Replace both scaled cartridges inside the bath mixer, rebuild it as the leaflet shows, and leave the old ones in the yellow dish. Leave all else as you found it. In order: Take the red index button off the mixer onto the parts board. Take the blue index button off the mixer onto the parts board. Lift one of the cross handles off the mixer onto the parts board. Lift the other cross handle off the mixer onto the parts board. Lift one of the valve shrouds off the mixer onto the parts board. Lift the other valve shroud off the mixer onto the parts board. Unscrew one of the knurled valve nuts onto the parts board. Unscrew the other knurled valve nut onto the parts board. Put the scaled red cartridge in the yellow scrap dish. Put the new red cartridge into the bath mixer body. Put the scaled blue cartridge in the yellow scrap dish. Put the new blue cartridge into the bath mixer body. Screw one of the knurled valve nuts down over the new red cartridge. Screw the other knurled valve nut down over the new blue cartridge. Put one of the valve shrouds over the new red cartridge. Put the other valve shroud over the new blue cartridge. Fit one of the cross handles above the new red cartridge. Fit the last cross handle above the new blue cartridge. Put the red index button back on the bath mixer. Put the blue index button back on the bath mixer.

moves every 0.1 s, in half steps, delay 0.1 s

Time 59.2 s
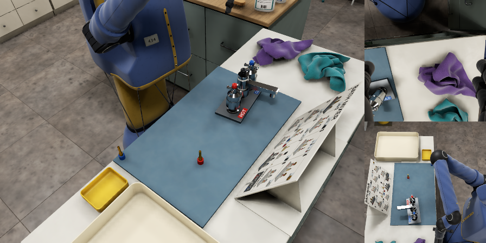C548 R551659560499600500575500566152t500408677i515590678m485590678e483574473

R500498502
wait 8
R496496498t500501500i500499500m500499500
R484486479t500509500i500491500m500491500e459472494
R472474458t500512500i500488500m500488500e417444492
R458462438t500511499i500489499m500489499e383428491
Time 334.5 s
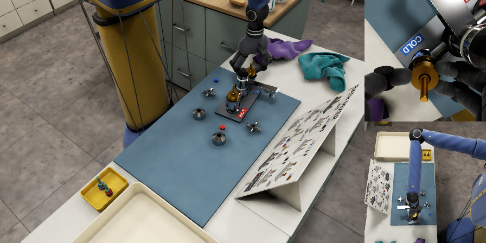C548 R552698490500600500403500475029t500471659i515522660m485523660e486562421

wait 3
R498498504500540500500
R498498504500580500500
R498498504500596500500
R498498504500598500500
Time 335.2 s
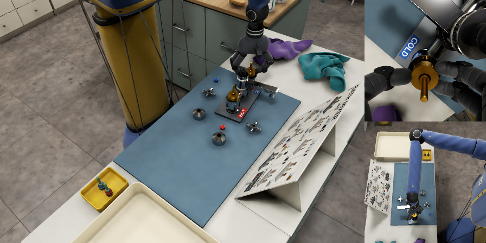C548 R552698490500600500400500504029t500471659i515522661m485523660e484565419

R498498504500598500500t500505498m500497499e489532491
R498498504500598500500
R500498502500596500500
R500498502500596500500t500505498i500496498e491528495
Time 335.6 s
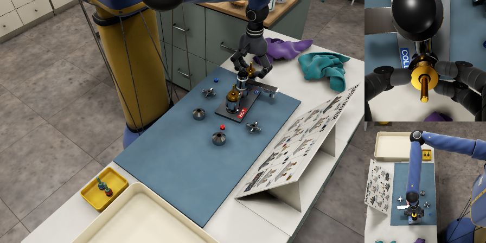C548 R552698490500600500428500570029t500470659i515522660m485523660e482572418

R498498502498584500500t500503499i500497498m500498499
R498498502498546500500t500501500i500499500m500499500e502502502
R498498502500502500500t500499500i500501500m500501500e500482500
R500498502500454500500t500498500i500503500m500502500e506476503
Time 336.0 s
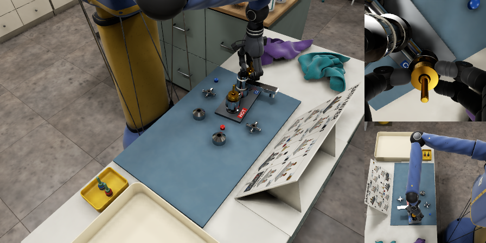C548 R552698490500600500477500597030t500470659i515522660m485523660e482576417

R500498502500418500500t500496500i500504500m500504500
R498498502500404500500
R502494502500404500500e509462505
R500498504500404500500t500501500i500503500m500502500
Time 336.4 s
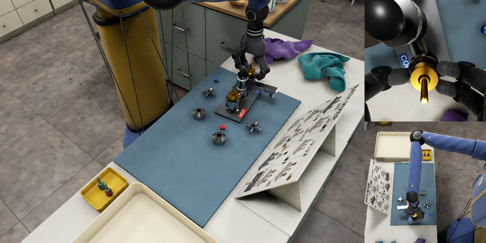C548 R552698490500600500433500574037t500467659i515526661m485527660e483570418

R500498504500404500500t500503500
R500498502500404500500
R500496502500404500500e509466509
R500498502500424500500t500506500i500495500m500495500
